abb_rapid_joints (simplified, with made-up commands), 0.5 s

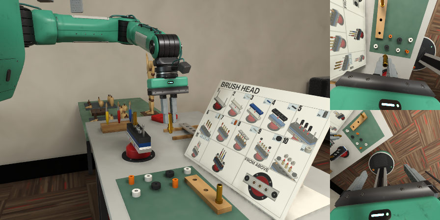R joints 98 38 -59 123 -63 115 -87, 396 -153 453, 0 0 -100, 0 -100 0, 110. L joints 91 42 -101 109 87 -72 0, 560 148 173, 6 -13 -99, -92 -38 -1, 13. Torso joints 686. Base. Camera 574 -591 381, -4 97 -24, 100 4 -1
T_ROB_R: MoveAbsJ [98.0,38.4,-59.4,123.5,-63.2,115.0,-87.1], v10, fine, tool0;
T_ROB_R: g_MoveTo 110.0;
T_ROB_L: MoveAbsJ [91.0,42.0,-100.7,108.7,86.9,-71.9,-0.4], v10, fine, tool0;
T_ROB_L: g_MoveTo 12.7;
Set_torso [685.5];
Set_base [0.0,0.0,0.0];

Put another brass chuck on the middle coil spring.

T_ROB_R: MoveAbsJ [98.0,38.3,-59.5,123.5,-63.3,115.0,-87.1], v10, fine, tool0;
T_ROB_L: MoveAbsJ [92.5,62.5,-100.4,124.0,87.4,-69.8,-6.0], v300, fine, tool0;
T_ROB_L: g_MoveTo 0.0;
Set_base [0.0,-0.1,0.0];
